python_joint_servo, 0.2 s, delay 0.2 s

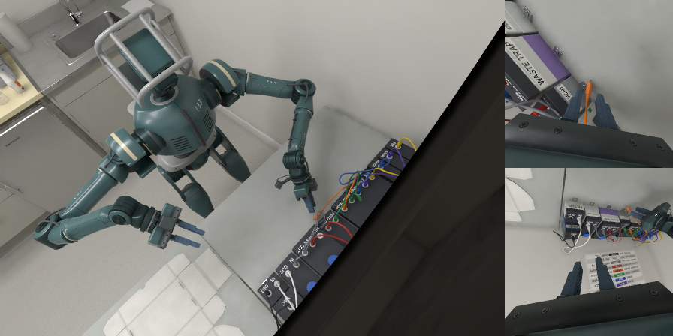R joints 79 81 -58 131 -97 56 -156, 455 -239 321, 70 41 -58, -50 87 1, 25. L joints 70 41 -85 101 49 -61 104, 557 132 60, 52 -17 -84, -46 77 -44, 25. Torso joints 336. Base. Camera 842 -210 1039, -50 27 -82, 69 70 -19
right.servo_j([1.378, 1.422, -1.009, 2.283, -1.697, 0.978, -2.716])
right.gripper.move(0.025)
left.servo_j([1.219, 0.711, -1.484, 1.757, 0.855, -1.068, 1.807])
left.gripper.move(0.025)
torso.move(0.336)
base.move(0.000, 0.000, 0.000)

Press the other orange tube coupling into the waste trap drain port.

right.servo_j([1.378, 1.423, -1.009, 2.284, -1.697, 0.977, -2.716])
left.servo_j([1.185, 0.673, -1.484, 1.643, 0.882, -0.985, 1.734])
